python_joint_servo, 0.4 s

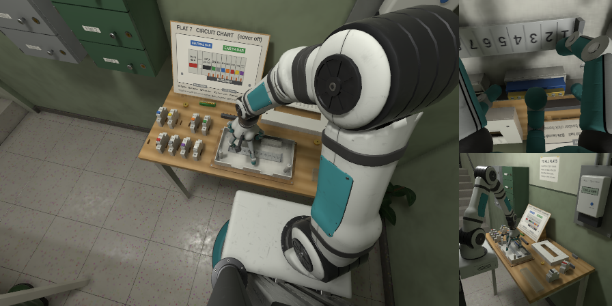R joints -34 21 128 -6 25 8, 429 239 46, 13 4 -99, 85 52 13, 117, tips 0 -118 127, 49 -16 147, 36 49 147, 13 -17 93, -58 -16 147. Torso joints 685. Base. Camera 2 202 760, 43 10 -90, 23 -97 0
arm.servo_j([-0.596, 0.358, 2.228, -0.098, 0.429, 0.137])
arm.gripper.move(0.117)
arm.move_thumb(0.000, -0.118, 0.127)
arm.move_index(0.049, -0.016, 0.147)
arm.move_middle(0.036, 0.049, 0.147)
arm.move_ring(0.013, -0.017, 0.093)
arm.move_little(-0.058, -0.016, 0.147)
torso.move(0.685)
base.move(0.000, 0.000, 0.000)

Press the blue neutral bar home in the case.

arm.servo_j([-0.595, 0.347, 2.229, -0.095, 0.439, 0.134])
arm.gripper.move(0.116)
arm.move_thumb(0.000, -0.118, 0.128)
arm.move_index(0.048, -0.015, 0.147)
arm.move_middle(0.034, 0.047, 0.147)
arm.move_little(-0.055, -0.018, 0.147)
